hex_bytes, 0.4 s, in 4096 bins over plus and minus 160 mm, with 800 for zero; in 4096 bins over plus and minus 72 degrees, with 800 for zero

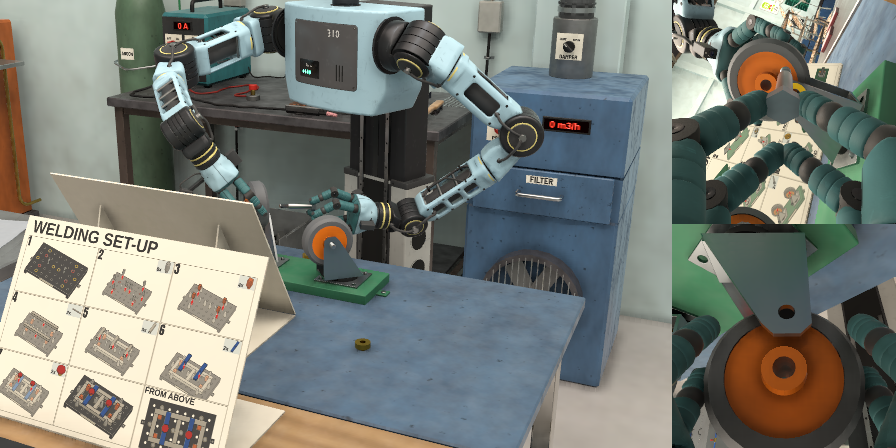R -179 562 1725, 54 82 20, -35 0 94, 74, tips 18 -45 131, 19 45 131, -19 54 130, -19 -54 130. L -40 587 1783, -96 -14 -26, -20 95 25, 12, tips 19 14 130, 19 -15 131, -19 -5 130, -19 5 130. Base. Camera 1495, 0 33 95, 100 -1 0

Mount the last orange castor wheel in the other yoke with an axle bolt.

80080080080080080054B80080080080080080080080080080080080072481C8557B078C72DFFF800800800800800800800800800800800800800800800
